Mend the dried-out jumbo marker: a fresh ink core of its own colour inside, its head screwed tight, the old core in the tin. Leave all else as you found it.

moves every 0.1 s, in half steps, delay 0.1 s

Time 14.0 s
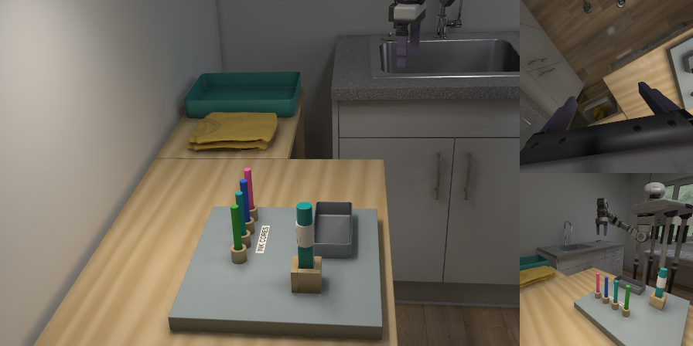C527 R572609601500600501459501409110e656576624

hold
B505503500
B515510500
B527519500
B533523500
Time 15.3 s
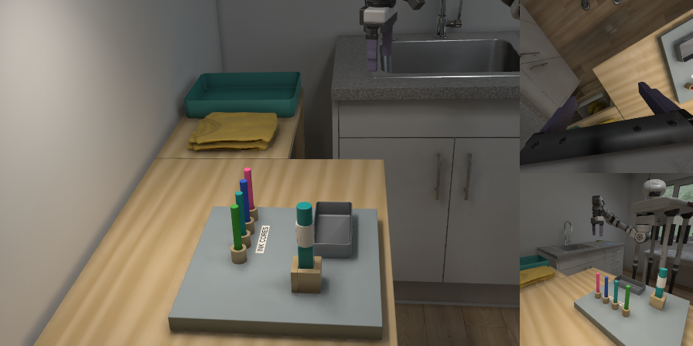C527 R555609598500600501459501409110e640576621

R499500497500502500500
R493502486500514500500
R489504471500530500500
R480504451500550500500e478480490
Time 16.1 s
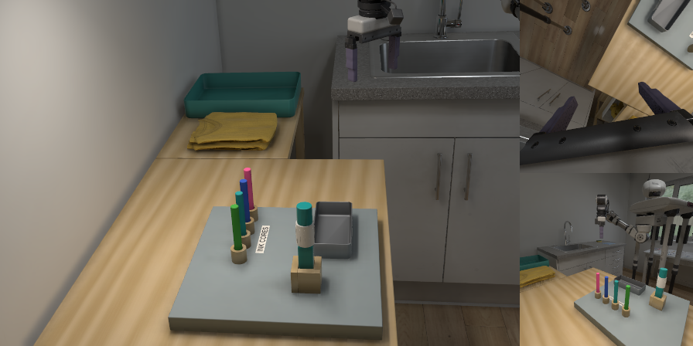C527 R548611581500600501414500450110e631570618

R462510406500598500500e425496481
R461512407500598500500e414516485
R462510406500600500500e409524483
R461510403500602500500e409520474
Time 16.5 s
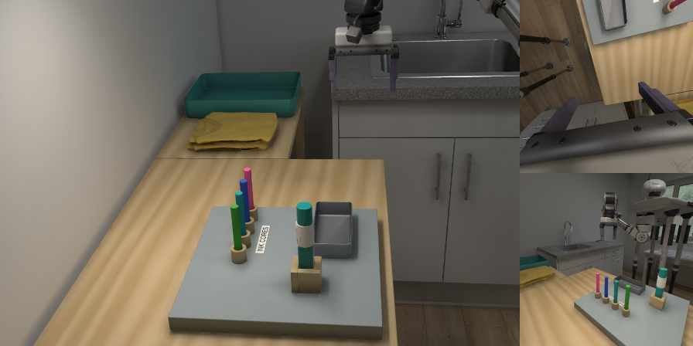C527 R540613560500600501402500521110e615568613

R460510405500602500500e411516464
R461510403500604500500e410520457
R460510400500606500500e409524450
R458512399502606501500e415516441
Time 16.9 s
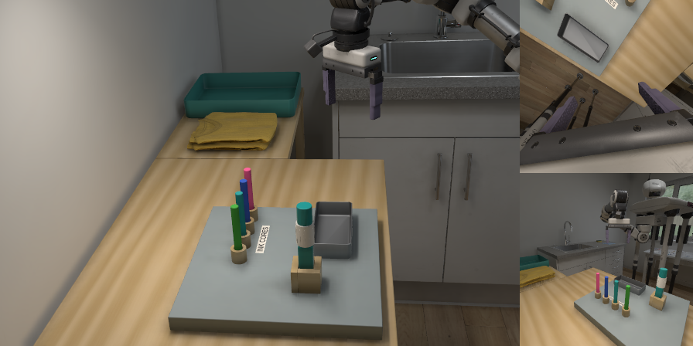C527 R532615539501600501444500583110e595572605

R459512398502606501500e420516435
R459512398502606501500e427512429
R459512398500608500500e434508424
R458512399499608502500e444498420
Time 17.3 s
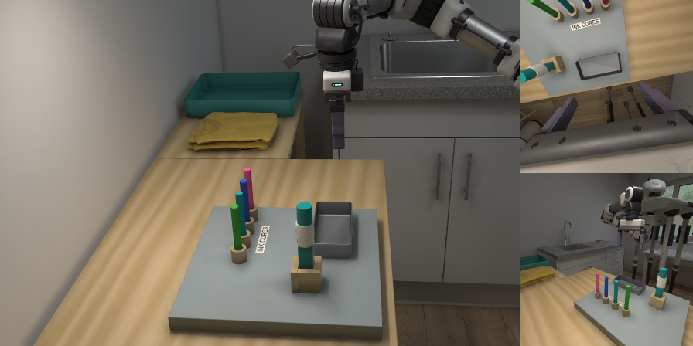C527 R523618517501600501520499598110e577575590

R458510399501606503500e446506416
R460510400502606501500e451506410
R460512400500606500500
R461510407499598502500
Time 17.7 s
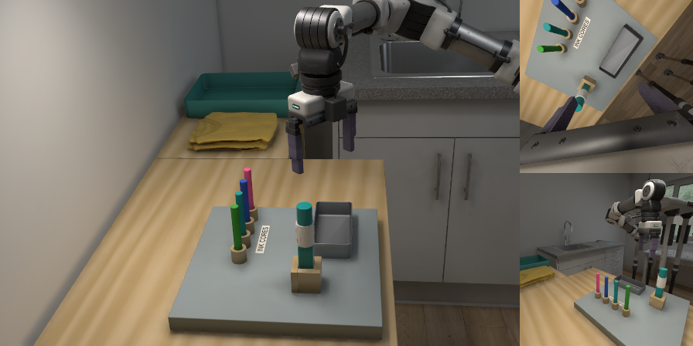C527 R514620495501600500584499553110e565576571

R466508421501584503500
R475506440500566500500
R482504459500546500500
R488502477499528502500
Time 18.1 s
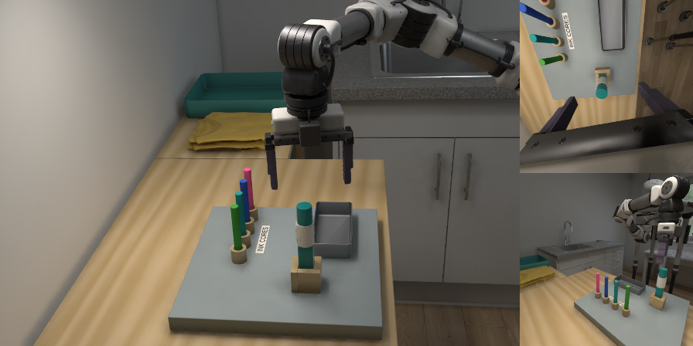C527 R508622479501600499600499499110e560575553

R496500489
hold
hold
R499500502
hold
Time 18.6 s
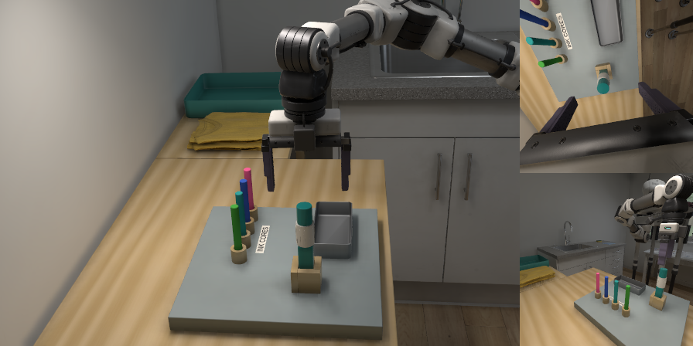C527 R507622477500600499600500491110e560575550

R500502500
R494516499500502500500
R488534497502504501460
R490554498502504501460
R496568498500504500460
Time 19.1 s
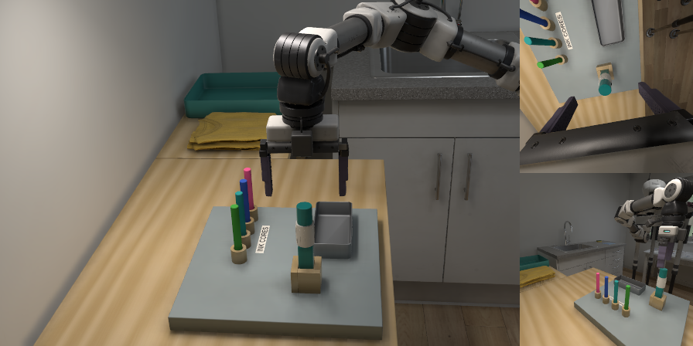C527 R505626476500600500599500489110e559576549

R499574502500506500460
R500572500500506500460
R500558500500504500471
R500540500499504502500
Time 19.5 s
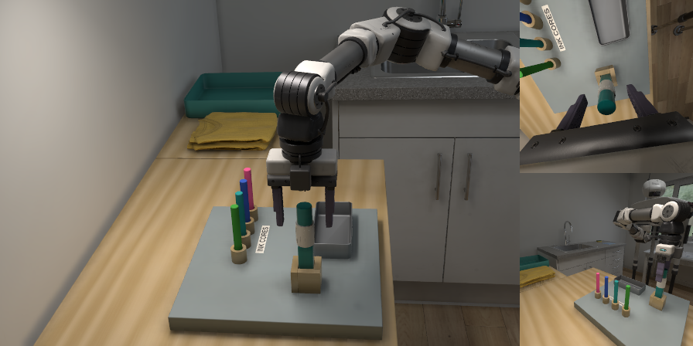C527 R505641476500600500599500485070e556582551

R500522500
hold
hold
hold
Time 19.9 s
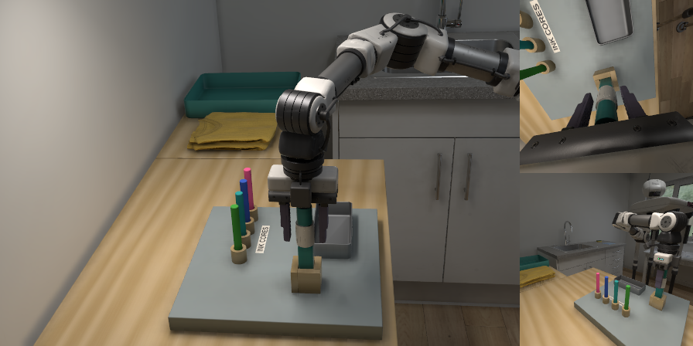C527 R505647476499600500599501484050e556585551

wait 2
R500500500501508498500
R501498498501514498460
R501498498500510500460
R500500500500504500460
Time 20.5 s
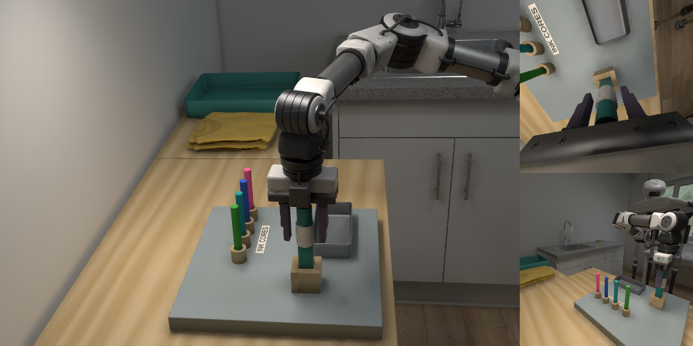C527 R505646476500600500598500479050e556584551

hold
R500500500500500500461
hold
R500500500500494500500
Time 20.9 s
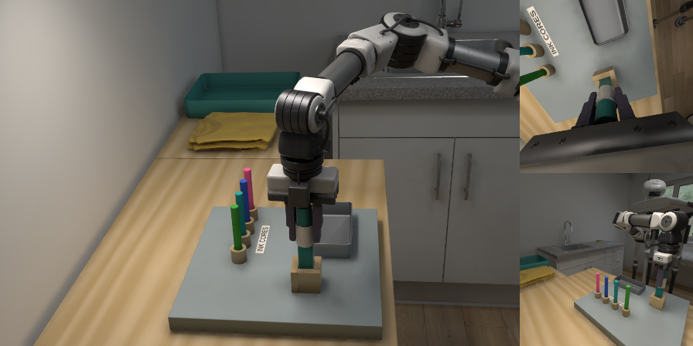C527 R505646476500600500597500477030e556584551

R500500500500458500500
R500500500500420500500
R500500500500398500500
R500500500500390500500
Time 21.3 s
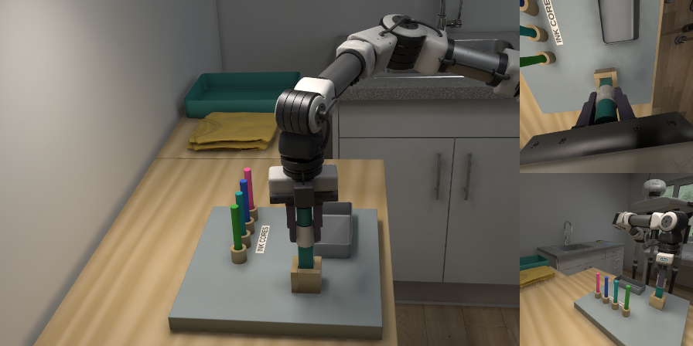C527 R505646476500600500600500507030e555586551

R500500500500388500500
R500500500500390500500
R500500500500390500500
R501500498500388500500
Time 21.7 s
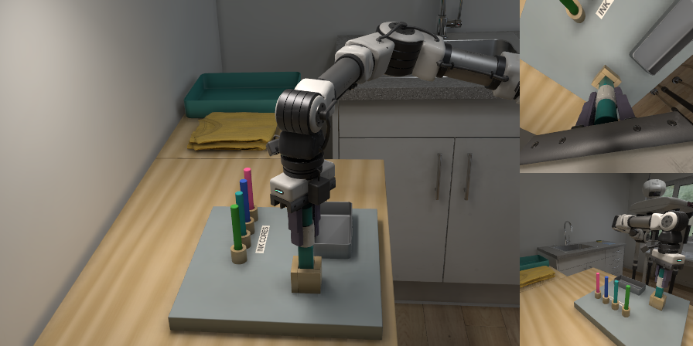C527 R505646476499600500563500578030e555589552

R501500498501388498500
R500500500501388498500
R500500500500388500500
R500500500500388500500
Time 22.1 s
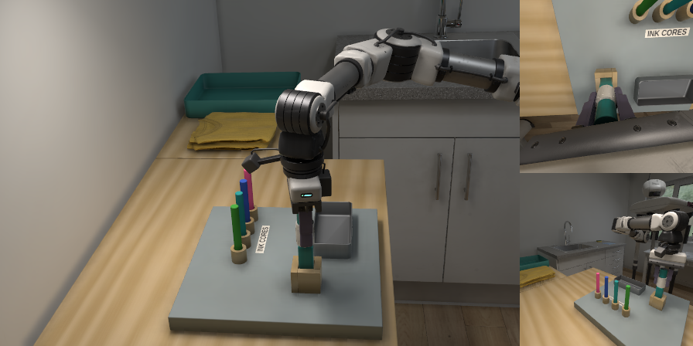C527 R505646476499600501484499599030e554592552

R500500500501388498500
R500500500501388498500
R500500500500388500500
R500500500500388500500
